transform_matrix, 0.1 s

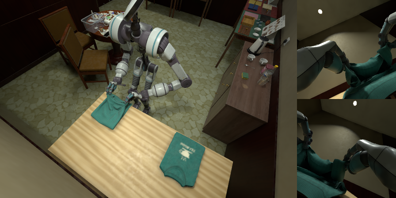R 446 -93 891, 95 27 -19, 18 5 98, 0, tips 21 55 150, 33 71 153, 6 71 153. L 443 105 892, 95 -24 -19, -18 5 -98, 0, tips 8 -63 147, 30 -54 149, 7 -76 157. Base. Camera 980 610 2012, -50 -25 -83, -50 86 5
right matrix: -0.272 0.182 0.945 0.446 0.962 0.047 0.268 -0.093 0.005 0.982 -0.188 0.891; gripper: 0.000; thumb: 0.021 0.055 0.150; index: 0.033 0.071 0.153; middle: 0.006 0.071 0.153
left matrix: -0.245 -0.182 0.952 0.443 -0.970 0.052 -0.239 0.105 -0.006 -0.982 -0.189 0.892; gripper: 0.000; thumb: 0.008 -0.063 0.147; index: 0.030 -0.054 0.149; middle: 0.007 -0.076 0.157
base: 0.000 0.000 0.000

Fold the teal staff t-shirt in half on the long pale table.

right matrix: -0.273 0.175 0.946 0.437 0.962 0.045 0.270 -0.091 0.005 0.984 -0.180 0.877; thumb: 0.027 0.082 0.136; index: 0.029 0.049 0.144; middle: 0.007 0.061 0.149
left matrix: -0.244 -0.168 0.955 0.434 -0.970 0.053 -0.239 0.110 -0.010 -0.984 -0.176 0.878; thumb: 0.026 -0.086 0.136; index: 0.029 -0.044 0.143; middle: 0.007 -0.057 0.148
